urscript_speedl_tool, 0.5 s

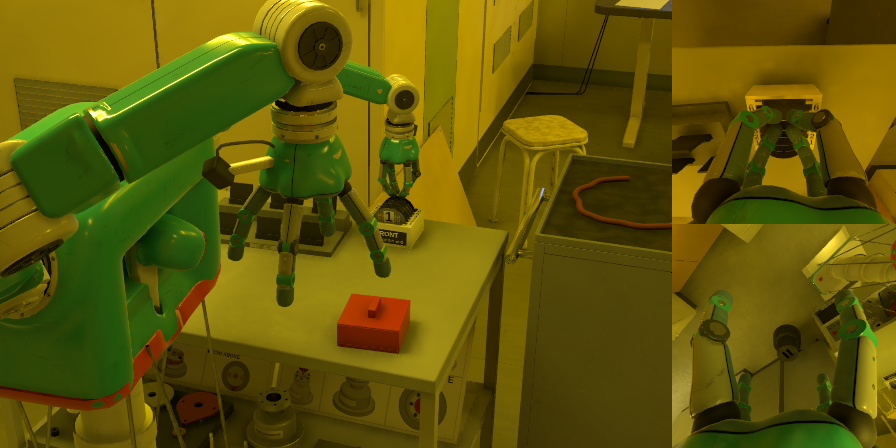R -32 422 830, 0 100 0, 25 0 97, 126, tips 0 -73 123, 72 0 123, 0 72 123, -72 0 123. L 124 806 1890, 1 100 2, 91 -2 40, 11, tips 0 13 123, 12 0 123, 0 -12 123, -12 0 122. Base. Camera 1777, 0 42 91, 100 1 0

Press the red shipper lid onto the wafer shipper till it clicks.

speedl(in_tool([0.000, 0.000, 0.000, 0.00, 0.00, 0.00]), a=5) # right
rq_move(0) # right
set_thumb([0.000, 0.000, 0.000]) # right
set_index([0.000, 0.000, 0.000]) # right
set_middle([0.000, 0.000, 0.000]) # right
set_ring([0.000, 0.000, 0.000]) # right
speedl(in_tool([-0.096, -0.063, -0.071, 0.01, -0.02, 0.33]), a=5) # left
rq_move(183) # left
set_thumb([0.000, 0.026, 0.000]) # left
set_index([0.025, 0.000, 0.000]) # left
set_middle([0.000, -0.023, 0.001]) # left
set_ring([-0.024, 0.000, 0.002]) # left
set_base([0.000, 0.000, 0.000])
